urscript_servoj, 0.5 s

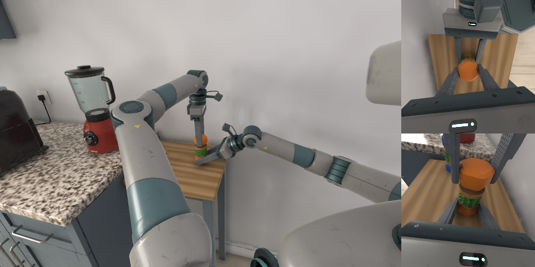R joints 65 16 -62 92 -122 53 8, 738 135 879, 44 72 -54, 85 -52 0, 56. L joints 106 19 -96 63 -77 96 -64, 738 134 974, 0 0 -100, -95 32 0, 56. Torso joints 565. Base. Camera -34 251 1388, 89 -14 -44, -18 -98 -5
servoj([1.1405, 0.2767, -1.0734, 1.6005, -2.1329, 0.9293, 0.1399]) # right
rq_move(144) # right
servoj([1.8487, 0.3232, -1.6689, 1.1003, -1.3372, 1.6823, -1.1194]) # left
rq_move(143) # left
set_torso([0.565])
set_base([0.000, 0.000, 0.0000])

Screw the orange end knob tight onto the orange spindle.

servoj([1.1423, 0.2748, -1.0749, 1.5968, -2.1289, 0.9320, 0.1380]) # right
rq_move(163) # right
servoj([1.8151, 0.3266, -1.5996, 1.1043, -1.3895, 1.7183, -2.4086]) # left
rq_move(155) # left
